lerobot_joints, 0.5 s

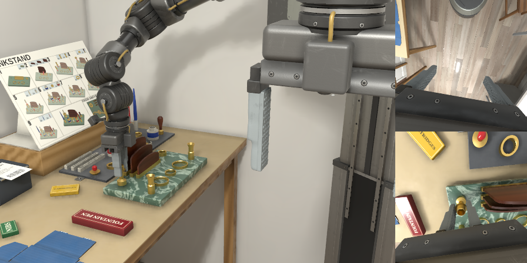R joints 48 59 -80 92 -63 -21 -14, 407 -447 870, 0 0 -100, -77 -63 0, 25. L joints 121 40 -127 85 -76 25 161, 569 395 1233, 0 0 -100, -50 87 0, 110. Torso joints 921. Base. Camera 858 633 1398, -52 -79 -34, -83 55 -1
{"right_j1.pos": 47.8, "right_j2.pos": 59.0, "right_j3.pos": -80.0, "right_j4.pos": 91.6, "right_j5.pos": -62.7, "right_j6.pos": -21.0, "right_j7.pos": -13.8, "right_grip.pos": 23, "left_j1.pos": 121.0, "left_j2.pos": 39.6, "left_j3.pos": -126.6, "left_j4.pos": 85.3, "left_j5.pos": -76.0, "left_j6.pos": 24.7, "left_j7.pos": 160.9, "left_grip.pos": 100, "t1.pos": 921.4, "forward.pos": 0.0, "left.pos": 0.0, "turn_left.pos": 0.0}

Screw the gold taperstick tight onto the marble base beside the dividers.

{"right_j1.pos": 42.4, "right_j2.pos": 58.5, "right_j3.pos": -71.3, "right_j4.pos": 91.3, "right_j5.pos": -66.1, "right_j6.pos": -23.2, "right_j7.pos": 50.9, "right_grip.pos": 14, "left_j1.pos": 121.1, "left_j2.pos": 39.6, "left_j3.pos": -126.6, "left_j4.pos": 85.4, "left_j5.pos": -76.1, "left_j6.pos": 24.7, "left_j7.pos": 160.9, "left_grip.pos": 100, "t1.pos": 920.9, "forward.pos": -0.2, "left.pos": 0.0, "turn_left.pos": 0.0}
